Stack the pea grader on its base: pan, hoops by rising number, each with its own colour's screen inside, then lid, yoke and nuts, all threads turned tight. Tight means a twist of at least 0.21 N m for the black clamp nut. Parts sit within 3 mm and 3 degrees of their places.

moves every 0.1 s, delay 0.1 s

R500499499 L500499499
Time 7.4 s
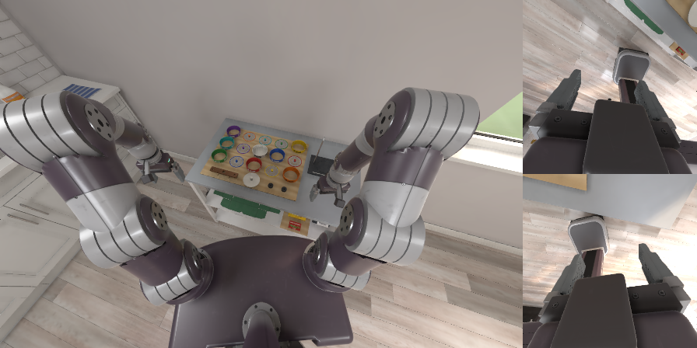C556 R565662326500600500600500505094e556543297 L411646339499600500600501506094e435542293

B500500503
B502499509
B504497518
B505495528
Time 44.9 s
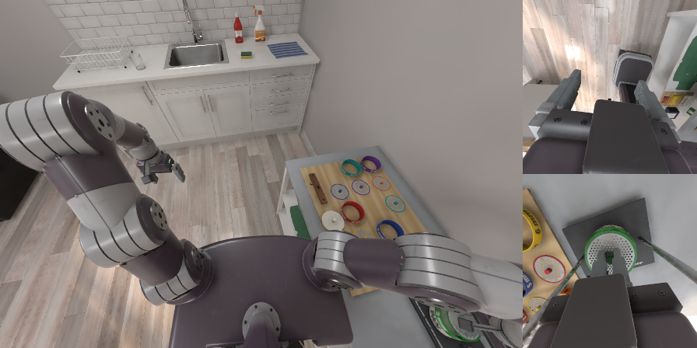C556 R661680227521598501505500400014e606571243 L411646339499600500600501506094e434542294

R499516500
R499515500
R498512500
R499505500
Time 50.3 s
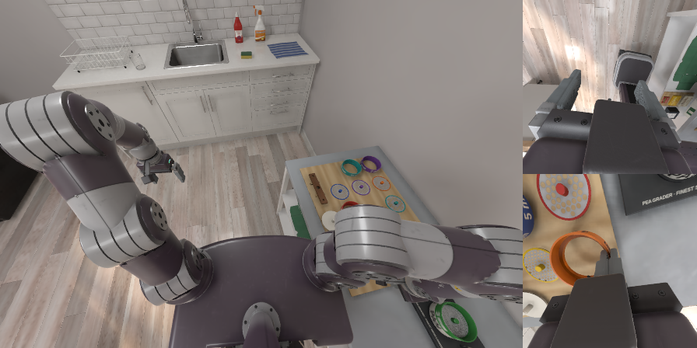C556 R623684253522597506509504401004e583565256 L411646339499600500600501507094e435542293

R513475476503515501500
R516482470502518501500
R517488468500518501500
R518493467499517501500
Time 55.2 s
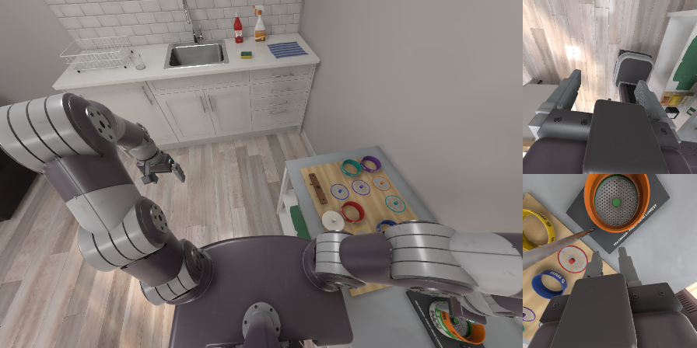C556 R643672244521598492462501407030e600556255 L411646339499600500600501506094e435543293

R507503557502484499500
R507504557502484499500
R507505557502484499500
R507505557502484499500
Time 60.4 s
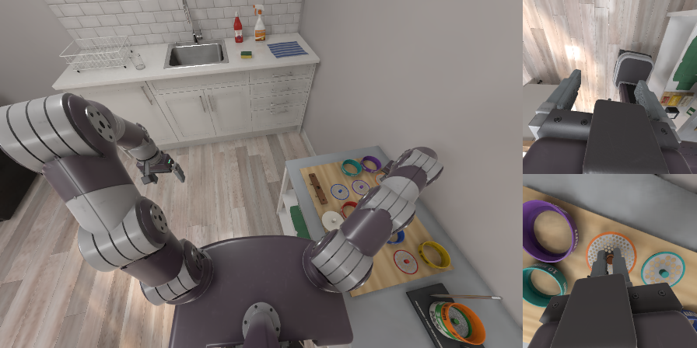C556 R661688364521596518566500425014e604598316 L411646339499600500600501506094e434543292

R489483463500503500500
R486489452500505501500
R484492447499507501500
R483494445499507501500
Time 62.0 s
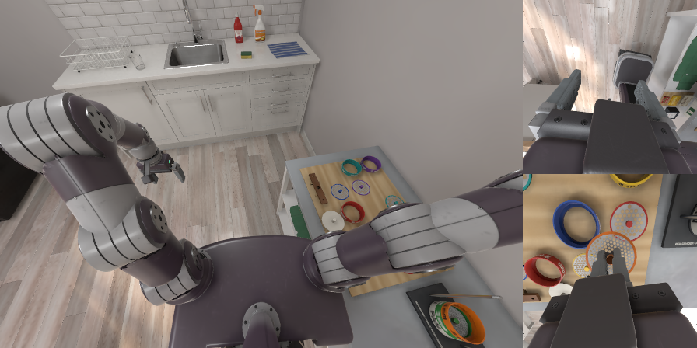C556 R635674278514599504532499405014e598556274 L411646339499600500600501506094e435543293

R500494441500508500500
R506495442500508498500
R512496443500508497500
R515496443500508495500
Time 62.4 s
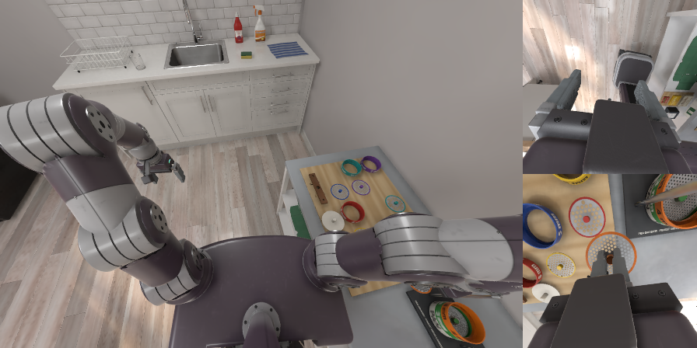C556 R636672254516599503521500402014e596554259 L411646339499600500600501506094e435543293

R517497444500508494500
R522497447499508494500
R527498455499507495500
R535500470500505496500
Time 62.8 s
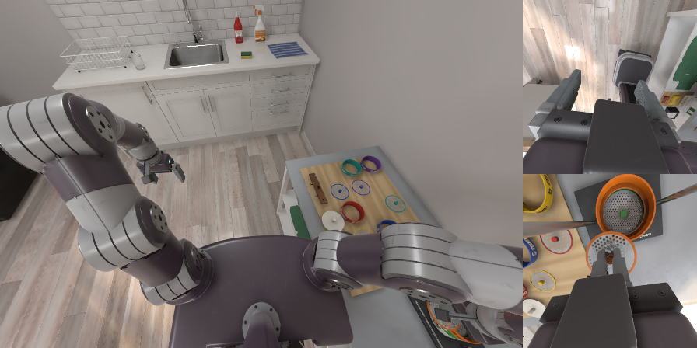C556 R645671232523597502509500400014e596557247 L411646339500600500600500506094e435543293

R540502485501503496500
R535503496
R525502502500501498500
R513500503
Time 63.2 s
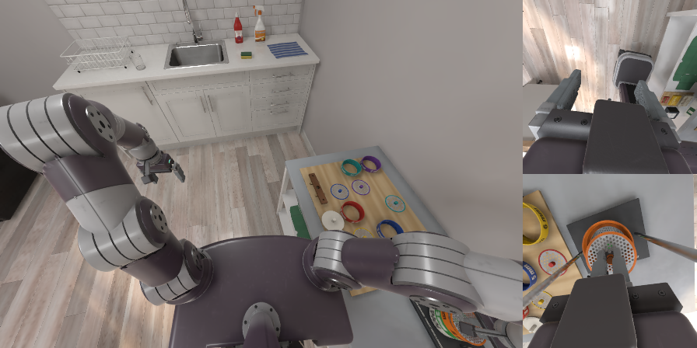C556 R658672226527596502506500400014e601563242 L411646339499600500600501506094e434543293

hold
hold
R500499500
R500500500
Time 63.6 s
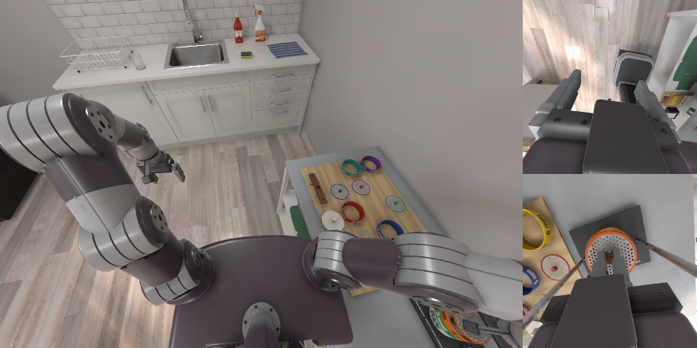C556 R661672227527596501505500400014e603565243 L411646339499600500600501507094e435543293

R500504501
R499509501
R499513501
R499515500
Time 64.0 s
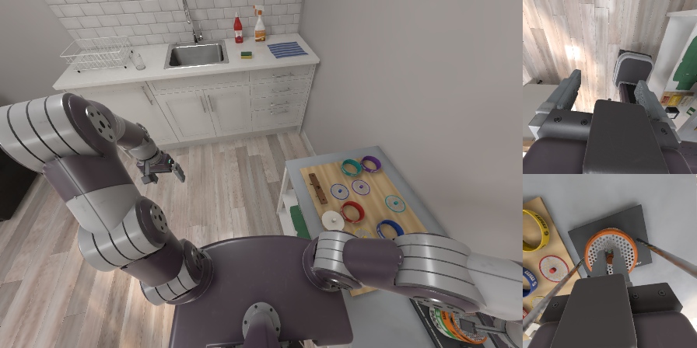C556 R661675227527596501505500400014e604566243 L411646339499600500600501506094e434543293

R499514500
R499511500
R499506500
R499501500
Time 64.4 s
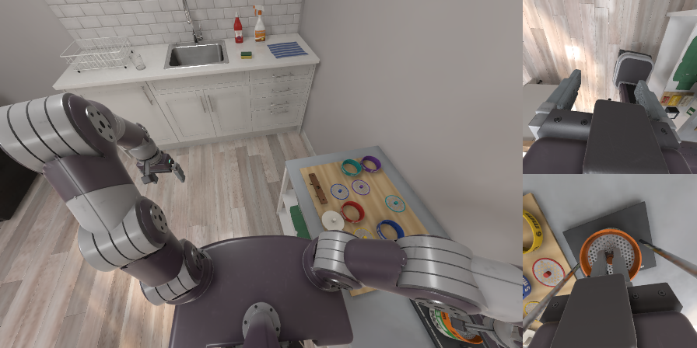C556 R661681227527596502505500400014e607571242 L411646339499600500600501506094e434543293

hold
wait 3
R500499501
hold
hold
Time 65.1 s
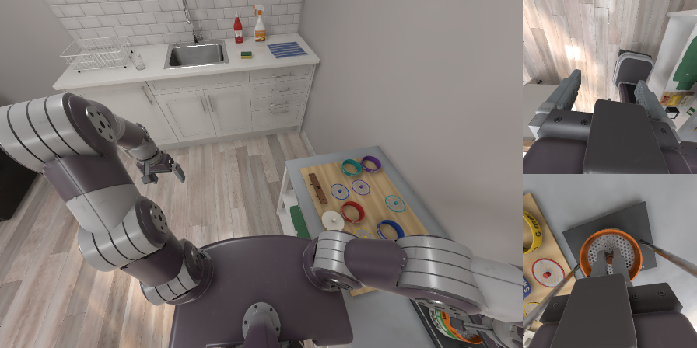C556 R661681227527596502505500400014e607571242 L411646339499600500600501507094e434543293

hold
R499499500500500500510
hold
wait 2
R499493500
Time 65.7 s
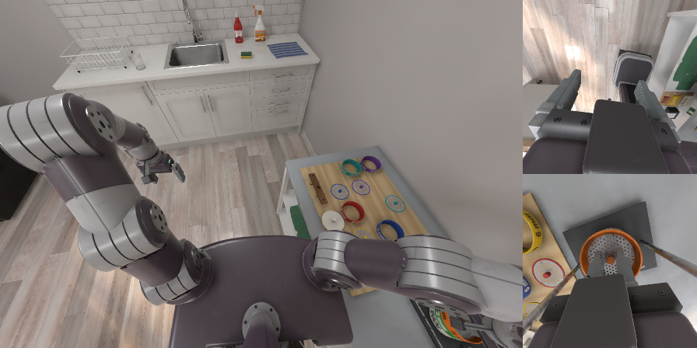C556 R661681227527596502505500400024e607571242 L411646339499600500600501507094e434543293

R499481500
R494476501
R484480503499500500500
R471487507498501501500
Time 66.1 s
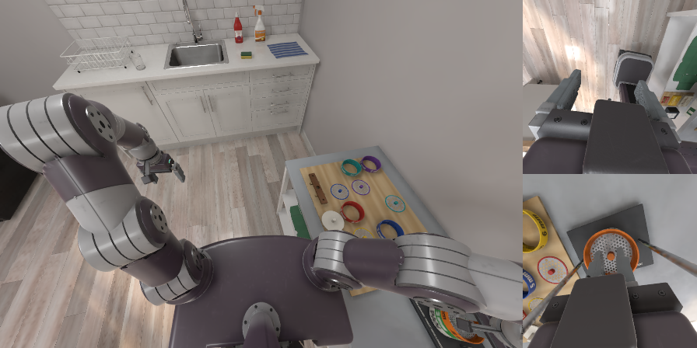C556 R659674228528596501505500400024e602564243 L411646339499600500600501507094e434543293

R459493513497501502500
R459498523497501503500
R470500536498502503500
R483502546499502503493
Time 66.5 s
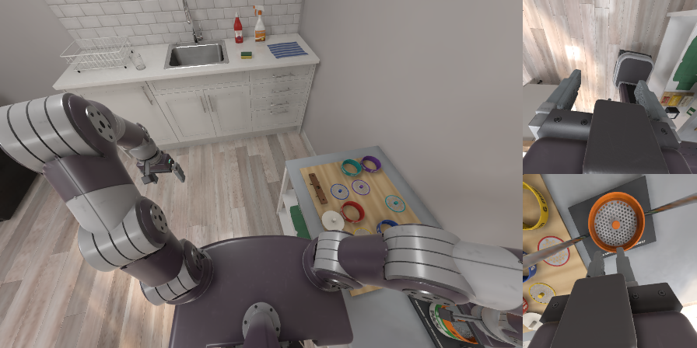C556 R646671233526597497504496400024e597558248 L411646339499600501600501507094e435543293

R493503554501501502500
R499507557503501502500
R501510558503501502500
R501514558503501501500
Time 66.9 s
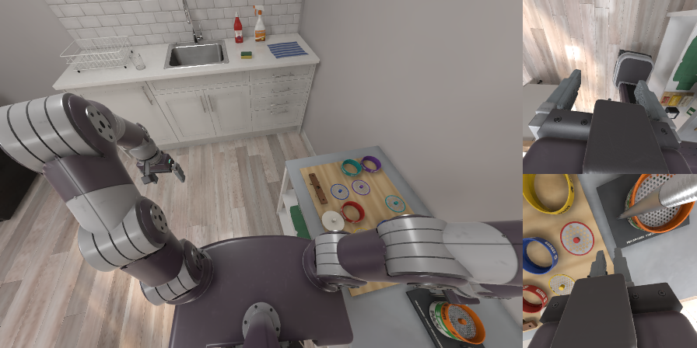C556 R642674257522597497501497400017e599556263 L411646339499600500600501506094e435543293

R501517557502501501500
R500519553502501501500
R499521548
R499522538
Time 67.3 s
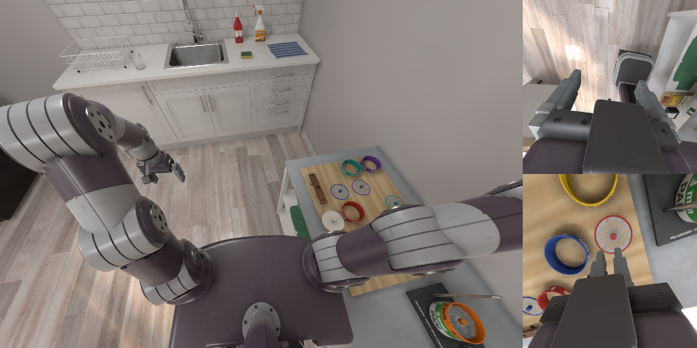C556 R643681280521598498499499400017e601564277 L411646339499600500600501506094e435543293

R499520524
R499514511502500500500
hold
R499501500
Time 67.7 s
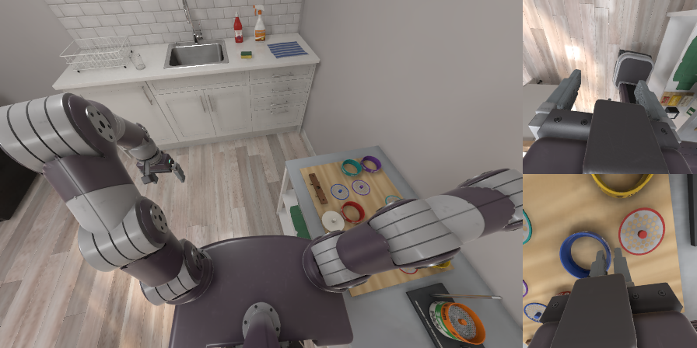C556 R644688288521598499499499400017e602570281 L411646339499600500600501506094e435543293

hold
hold
R498506500
R497514501
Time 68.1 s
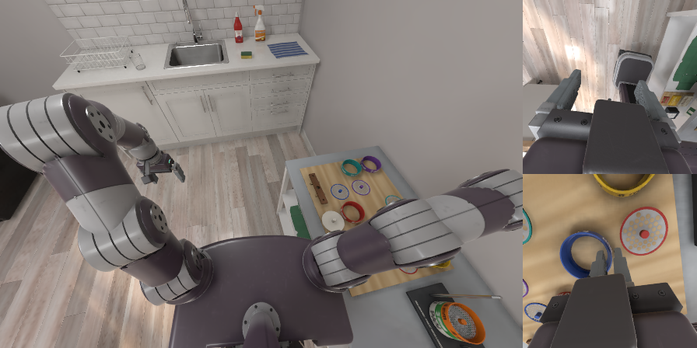C556 R644689289521598500499500400017e603570281 L411646339499600500600501507094e435543293

R498517501
R499515500
R499509499
R499503499
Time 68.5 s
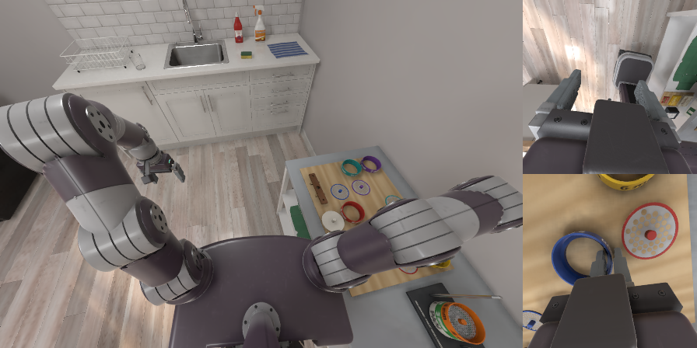C556 R643696289521598500499500400017e604576282 L411646339499600500600501506094e434543293

hold
R499499500500500500483
hold
hold
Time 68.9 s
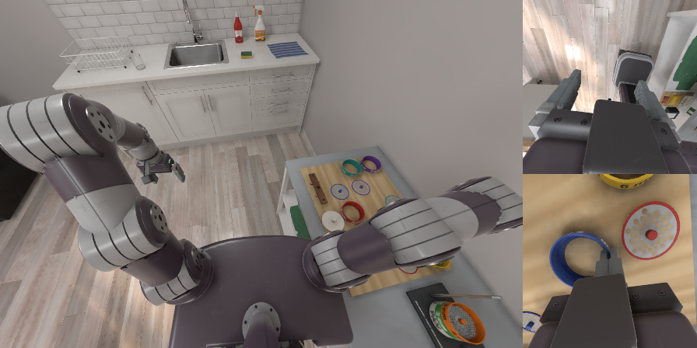C556 R643696289521598500499500400004e604577282 L411646339499600500600501506094e435543293

hold
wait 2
R500490499
R499480497
R497471489500501500500
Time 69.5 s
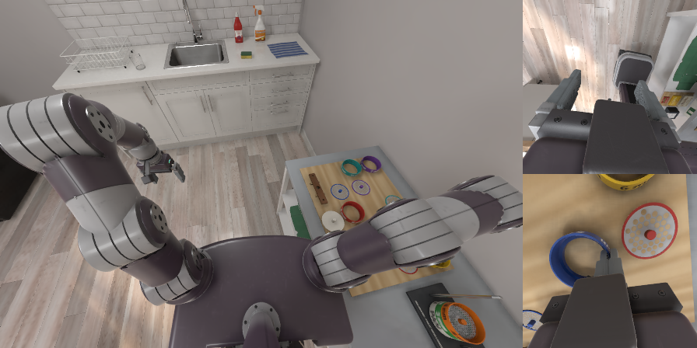C556 R643693289521598500499500400004e603576282 L411646339499600500600501507094e434543293

R494466478499503500500
R489470464499508500500
R486478452500513500500
R485484445500516500500
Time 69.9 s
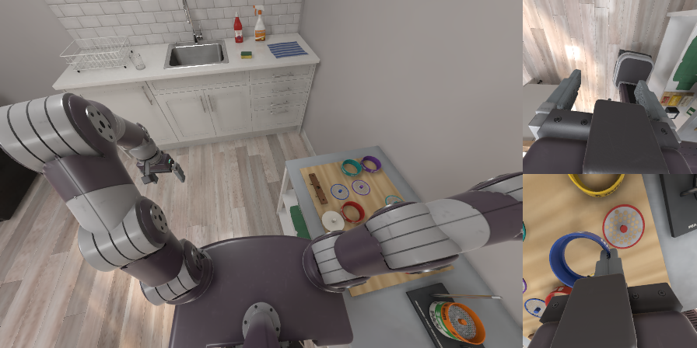C556 R639681278521598498491500400004e599564276 L411646339499600500600501507094e435543293

R485487444499516501500
R484488443499516501500
R484489443499517501500
R487489444499517500500
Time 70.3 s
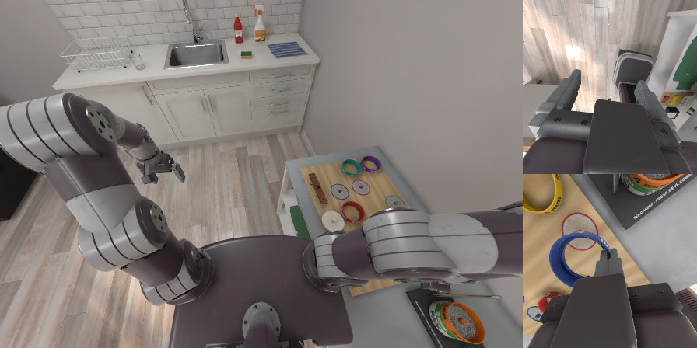C556 R632676255520598494468500405004e594558263 L411646339499600500600501506094e435543293

R490488444499516500500
R497489444499515501500
R506491446499515501500
R520493454499513500500
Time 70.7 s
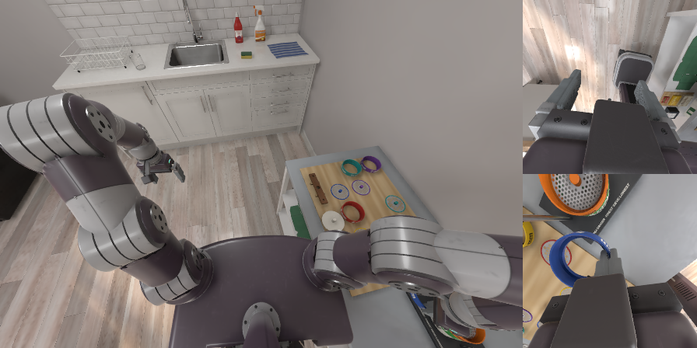C556 R630672232517598489448500415004e591554250 L411646339500600500600500506094e435543293

R532495465500510499500
R540498478500506499500
R542501487
R536501494
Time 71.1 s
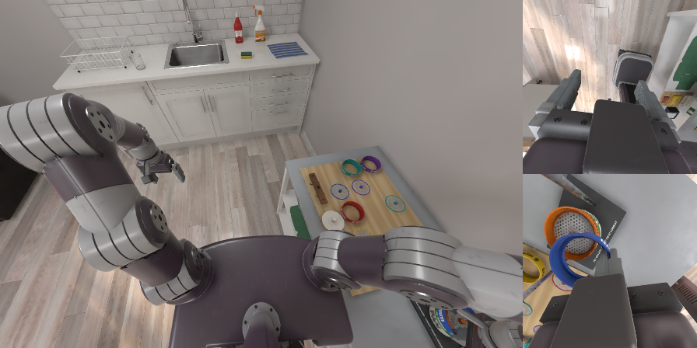C556 R643671219516598487437500422004e596558243 L411646339500600500600500506094e435543293

R525501498
R513500499
hold
hold
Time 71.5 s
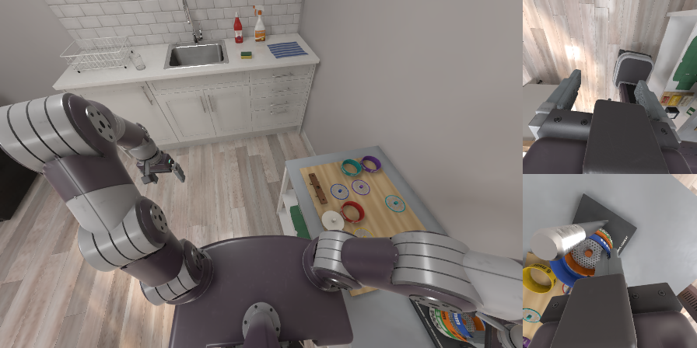C556 R652671218516598487437500422004e601563243 L411646339499600500600501507094e434543293

hold
R499504500
R500509500
R500511500
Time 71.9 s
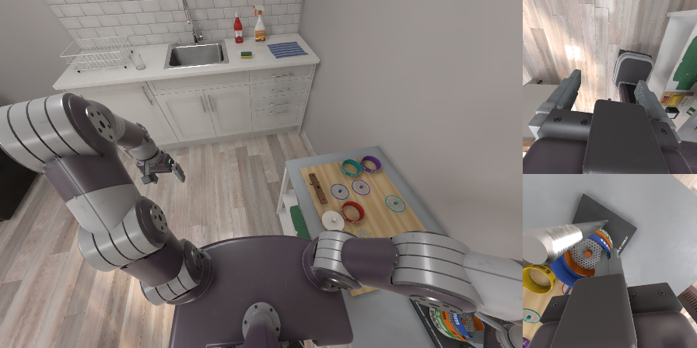C556 R653673218516598487437500422004e602564242 L411646339499600500600501506094e435543293

R499509500
R499505500
hold
hold
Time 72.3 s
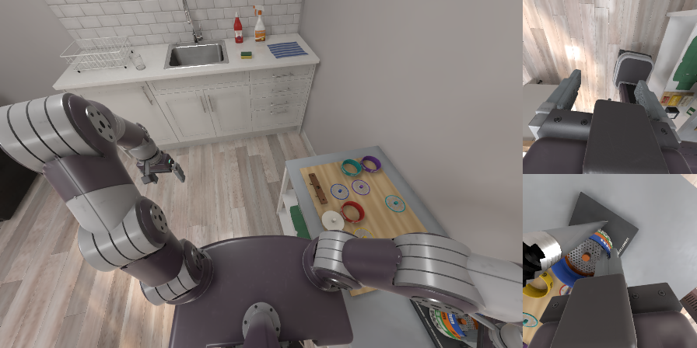C556 R652676218516598487437500422004e603566242 L411646339499600500600501507094e434543293

hold
R499499501500500500511
hold
hold
hold
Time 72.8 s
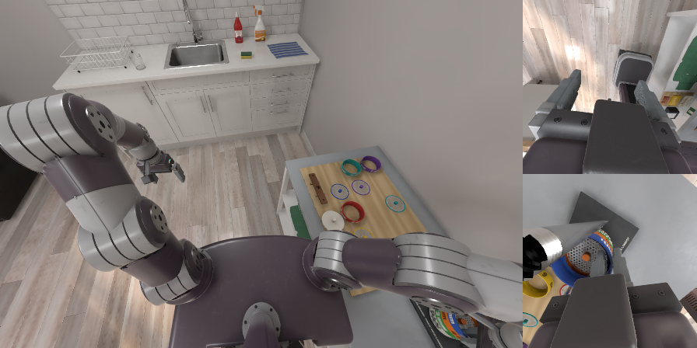C556 R652676218516598487437500422015e603566242 L411646339499600500600501506094e434543293

R500493500
R500483500
R494478499
R484481497500500501500
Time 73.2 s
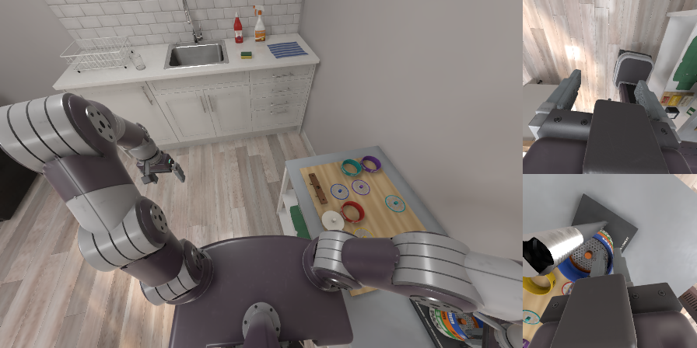C556 R652672218517598487437500422015e602564243 L411646339499600500600501507094e434543293

R477488497499498501500
R474494500499496501500
R473499511499494502500
R473503528499490502500
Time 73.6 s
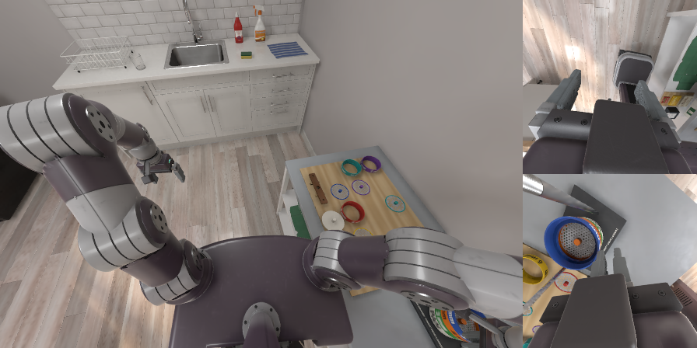C556 R643667218516598487441499420015e596558243 L411646339499600500600501507094e435543293

R476504543500487503515e495488519 Le500501500
R479504551501485504500
R482504554501483504500
R484504554501483505500
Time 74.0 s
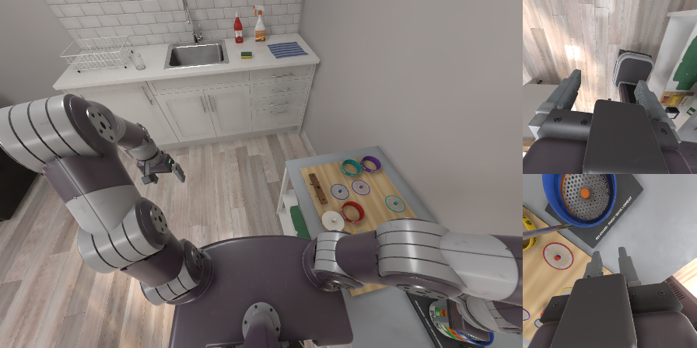C556 R633669236514598489458496409030e593553250 L411647339499600500600501507094e435543293

R484504554502483505500
R484505554502483505500
R484505555501483505500
R484505555501484504500
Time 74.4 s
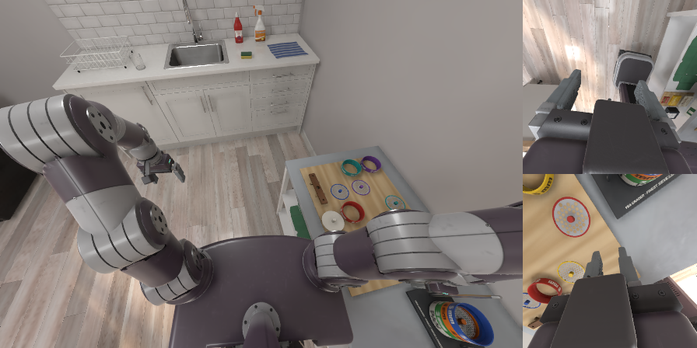C556 R627671259510599493482495402030e592552262 L411646339499600500600501506094e435543293

R485505555501483503500
R484506554501483503500
R484506555501483502500
R485506554502483501500
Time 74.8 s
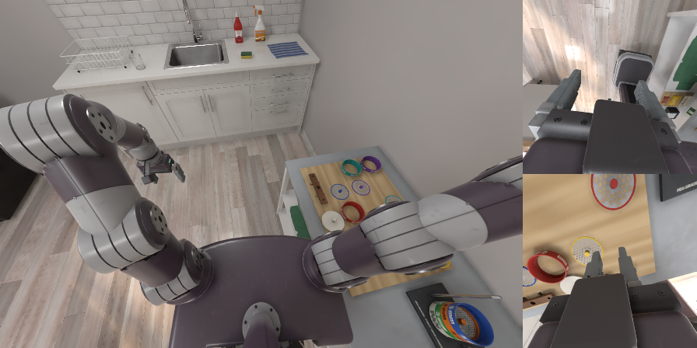C556 R621674282507600495507494400030e591553276 L411646339499600500600501506094e435543293

R485506555502483500500
R485506554502483500500
R485507555502483500500
R485508555502483499500
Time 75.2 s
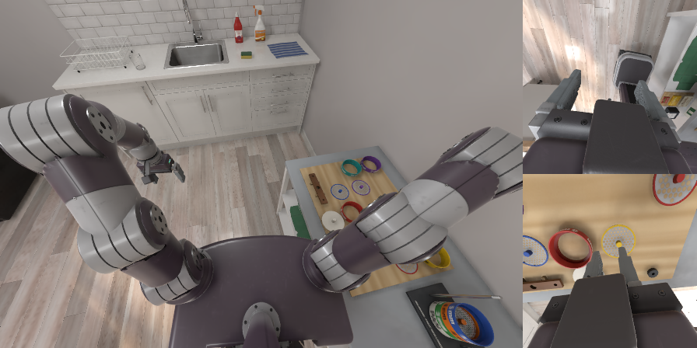C556 R614677307508600498534495406030e587556293 L411647339499600500600501506094e435543293

R485508555503483498500
R485507555504483498500
R486507555504483497500
R486508554504484497500
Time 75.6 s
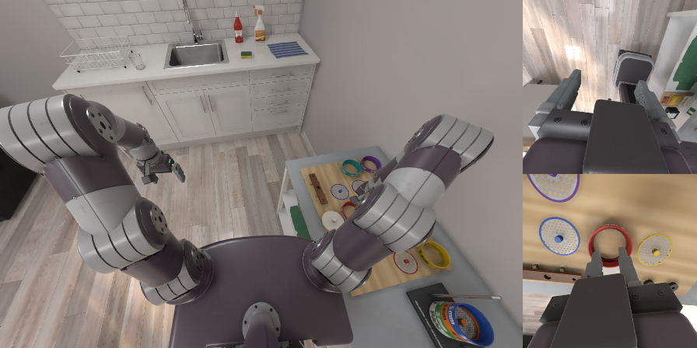C556 R609680328511599502554496416030e583560303 L411647339499600500600501506094e435543293

R486510552505487497500
R488512548507491497500
R490514537506495498500
R493515523505498499500
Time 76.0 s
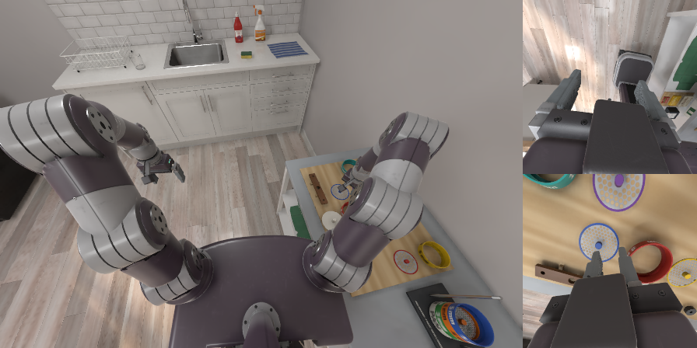C556 R605684349515598511567498426030e579566314 L411647339499600500600501506094e435543292

R497511511
hold
R500500500
hold
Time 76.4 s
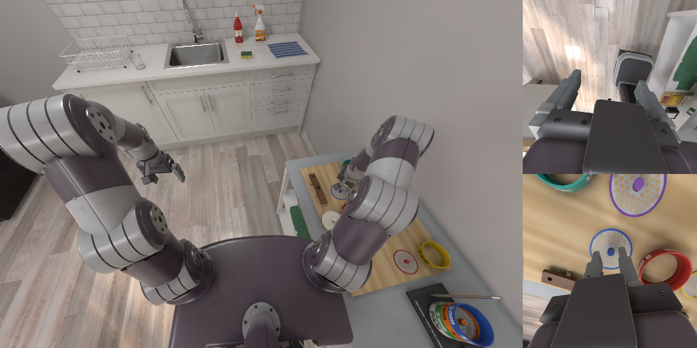C556 R603688353515598514568500426030e578571318 L411647339499600500600501507094e435543292

hold
hold
hold
R500500498
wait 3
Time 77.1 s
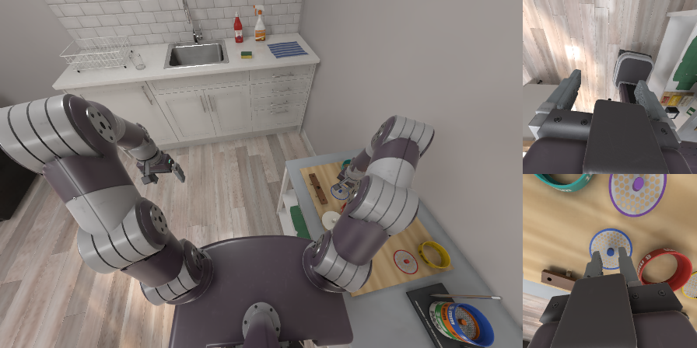C556 R603688353515598514568500426030e578571318 L411647339499600500600501506094e435543292

R500503500
R500508500
R500514500
R499517499
R499516499
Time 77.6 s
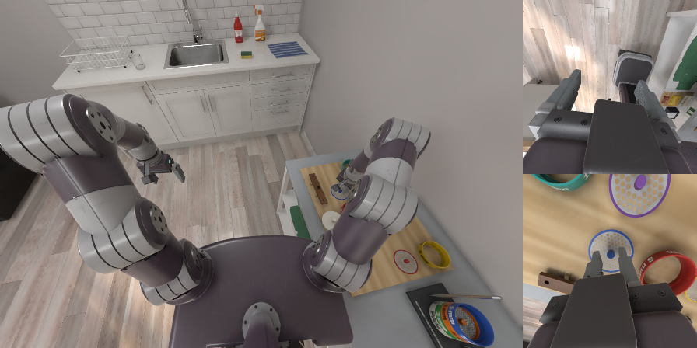C556 R604692353515598514568500426030e579574319 L411647339499600500600501506094e435543292

R500511499
hold
hold
R500499499
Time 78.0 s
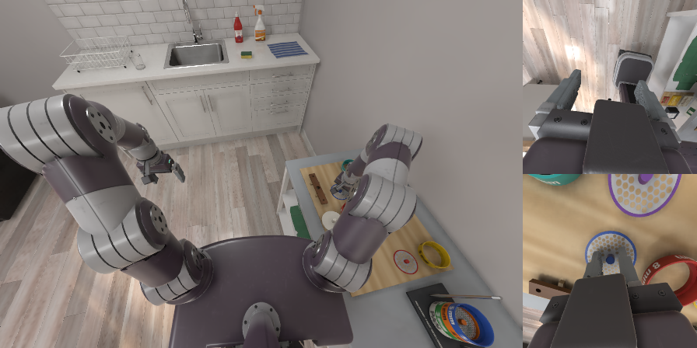C556 R603697353515598514568500426030e579579320 L411647339499600500600501506094e435543292

R499500499500499500470
hold
R500499499
hold
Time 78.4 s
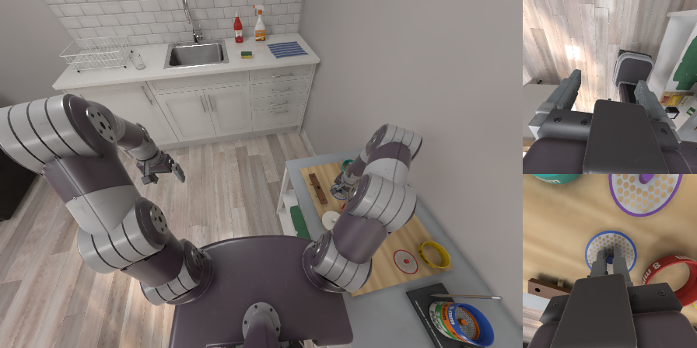C556 R603698353515598514568500427014e579579320 L411647339499600500600501507094e435543292

hold
hold
R499490499
R500481498
R503471490499501500500
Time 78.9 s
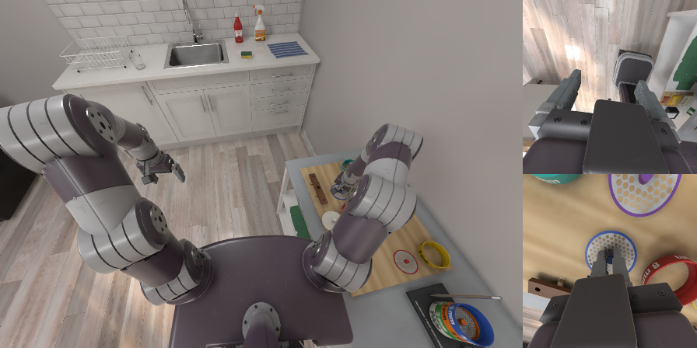C556 R603696353515598514568500427014e579577320 L411647339499600500600501506094e435543292

R506466480497502501500
R510469467497503502500
R515477455497505502500
R517483448497507502500
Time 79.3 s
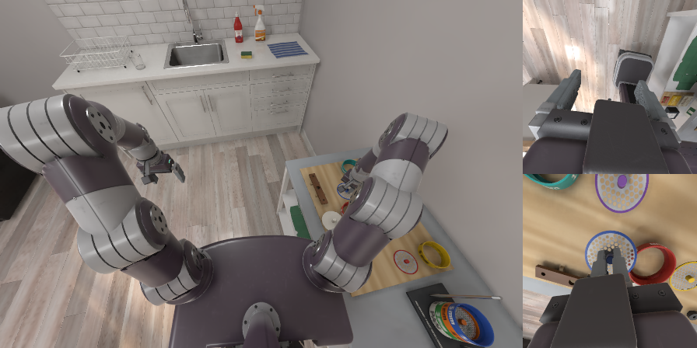C556 R606684345514598511566499425014e580566313 L411647339499600500600501506094e435543292

R518486447497508503500
R518488446497508503500
R518489446498508502500
R518489446499509501500
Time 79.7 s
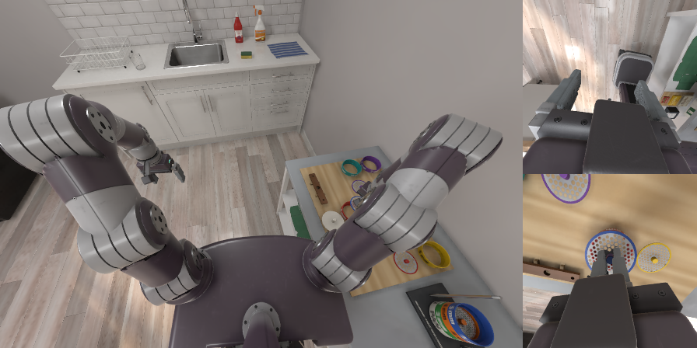C556 R612678323511599507558500419014e585558301 L411647339499600500600501507094e435543293

R518489445499509500500
R518489445499509500500e511489467 Le500501500
R518489445499509499500
R519490445500509499500
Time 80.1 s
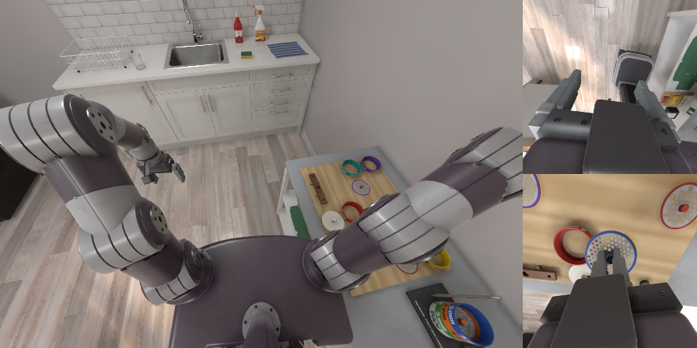C556 R620673301510599506547500412014e590553286 L411647339500600500600500506094e435543293

R519491445500509498500
R519491445500509497500
R518491445499509496500
R518491445499509496500
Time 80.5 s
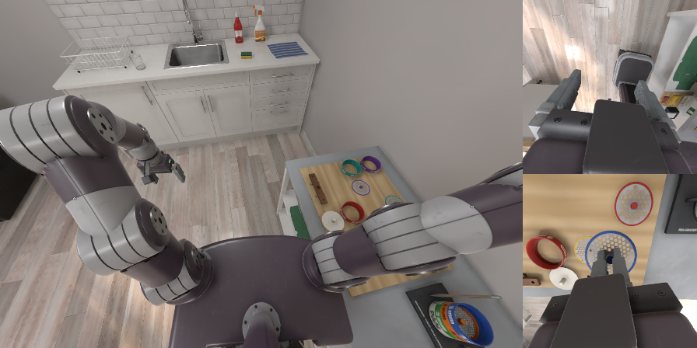C556 R628669276514599505534500406014e591550268 L411647339499600500600501507094e435543293

R518492444499509497500
R518493444499509497500
R518494445499509497500
R517496445499508498500
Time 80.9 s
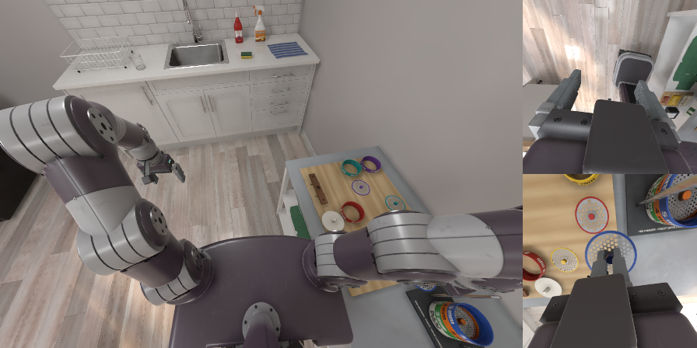C556 R635666256518598503523499403014e591550259 L411647339499600500600500506094e435543293

R519498445499508499500
R523500450499508499500
R528502458500508499500
R535503472501506499500
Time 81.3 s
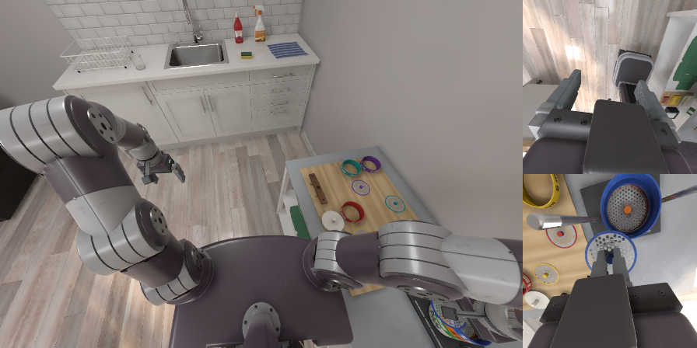C556 R643665234520598501512499401014e594553248 L411647339500600500600500506094e435543293

R540503486501504499500
R534503497
R523502503
R512500503
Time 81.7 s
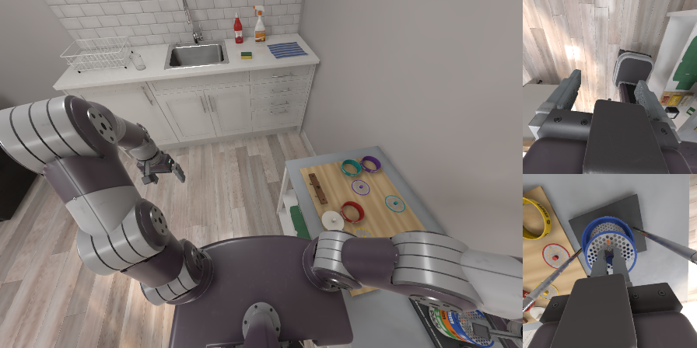C556 R658667226520598501505500400014e601561244 L411647339499600500600501506094e434543293

R504499501
hold
hold
hold
